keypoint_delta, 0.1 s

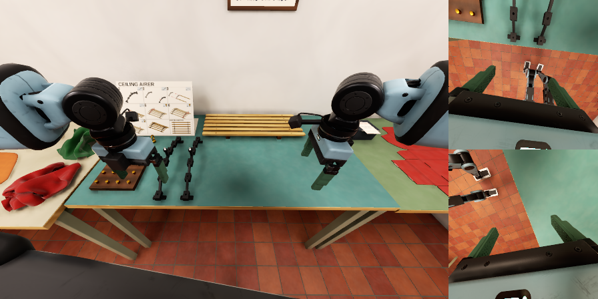R 246 329 270, 0 100 0, 15 0 99, 110. L -218 331 243, 2 100 0, 99 -2 -12, 110. Base. Head 8 44. Camera 564, 0 69 72, 100 0 0

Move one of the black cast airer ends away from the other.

R502502504499499499499500499 L502501504499500498499500498 B527489507 E501500
